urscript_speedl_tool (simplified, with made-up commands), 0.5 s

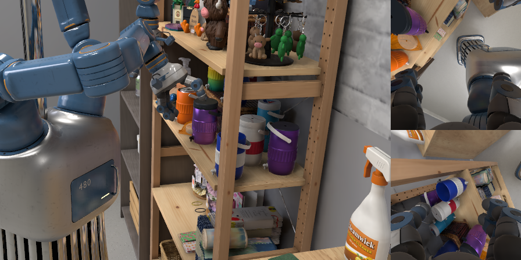R -10 384 1247, 61 79 -11, -74 61 27, 81, tips 0 -53 116, 15 51 117, -16 50 117. L -127 329 1417, 0 100 0, -47 0 -88, 115, tips 0 72 116, 15 -71 117, -15 -71 117. Camera 590, 2 35 94, 100 -5 0

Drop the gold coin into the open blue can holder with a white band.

right: speedl(in_tool([0.006, 0.016, -0.028, -0.04, 0.03, 0.00]), a=5)
right: rq_move(0)
right: set_thumb([0.000, -0.022, -0.001])
right: set_index([0.000, 0.022, -0.001])
right: set_middle([0.000, 0.021, 0.000])
left: speedl(in_tool([0.000, 0.000, 0.000, 0.00, 0.00, 0.00]), a=5)
left: rq_move(0)
left: set_thumb([0.000, 0.000, 0.000])
left: set_index([0.000, 0.000, 0.000])
left: set_middle([0.000, 0.000, 0.000])
